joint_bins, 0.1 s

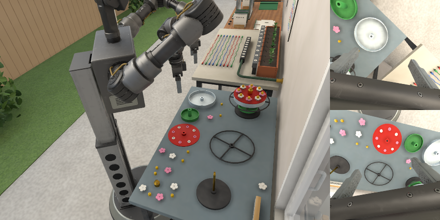R joints 126 5 -99 137 -61 19 -128, 316 -57 1177, 3 0 -100, 14 99 0, 110. L joints 119 42 -127 111 -67 13 150, 502 328 1110, 3 0 -100, 9 100 0, 109. Torso joints 855. Base. Camera 138 -1029 1805, 8 78 -62, 98 -17 -10

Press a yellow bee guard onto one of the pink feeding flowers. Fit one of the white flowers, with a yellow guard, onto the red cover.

116 126 117 133 126 109 137 165 115 121 133 120 130 119 122 165 129 128 128 128
